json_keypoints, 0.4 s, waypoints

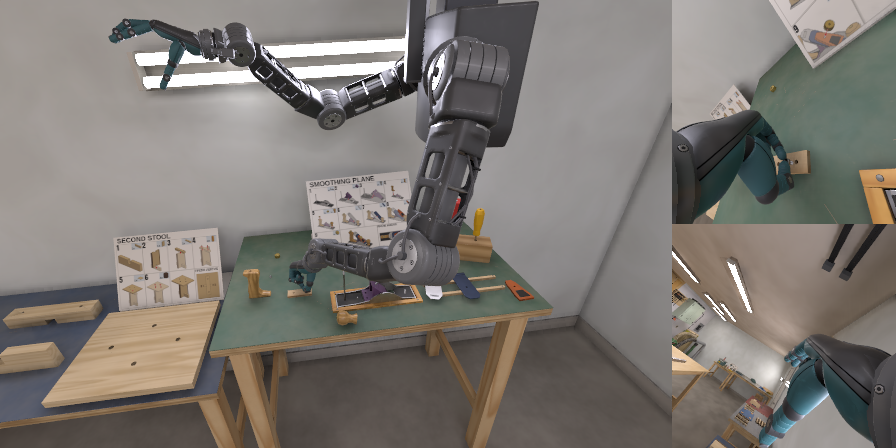R 720 126 699, 75 34 -57, 52 24 82, 96, tips 15 -12 123, 21 106 124, 4 106 125, -13 107 122. L 435 89 20, 20 16 -97, -65 76 -1, 0, tips 17 -35 107, 19 -53 108, 6 -43 68, -10 -41 61. Base. Camera 210 853 680, 11 -87 -47, -99 -10 -5
{"right": {"points": [630.7, 84.9, 767.0, 690.2, 112.4, 650.9, 750.2, 140.2, 746.2], "thumb": [15.0, -12.1, 123.1], "index": [21.1, 105.7, 124.2], "middle": [4.0, 106.4, 125.3], "ring": [-12.5, 106.7, 121.6]}, "left": {"points": [410.5, 70.0, 135.8, 428.2, 96.3, 19.6, 441.3, 81.2, 19.9], "thumb": [17.1, -34.6, 107.2], "index": [19.0, -52.6, 107.6], "middle": [6.4, -43.3, 68.4], "ring": [-9.8, -41.2, 61.0]}, "base": [0.0, 0.0, 0.000]}

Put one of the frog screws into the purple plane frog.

{"right": {"points": [631.1, 85.0, 767.0, 690.5, 112.5, 650.9, 750.5, 140.3, 746.2], "thumb": [14.9, -12.0, 123.1], "index": [21.1, 105.6, 124.2], "middle": [3.9, 106.3, 125.3], "ring": [-12.6, 106.7, 121.6]}, "left": {"points": [416.5, 73.1, 133.3, 428.9, 96.1, 15.8, 442.1, 81.1, 15.9], "thumb": [17.2, -37.7, 105.8], "index": [20.0, -50.1, 105.5], "middle": [6.3, -43.4, 68.4], "ring": [-9.8, -41.3, 61.0]}, "base": [0.2, 0.0, -0.001]}
